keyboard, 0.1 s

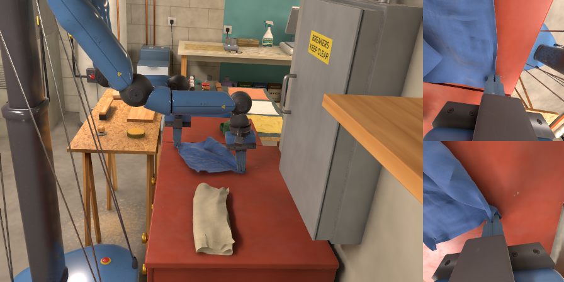R 136 585 1142, 11 99 1, 99 -11 6, 3. L -94 592 1324, 0 100 0, -100 0 -9, 2. Base. Camera 1530, 2 40 92, 100 -6 0

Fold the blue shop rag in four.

R> x2 L> w2 x2
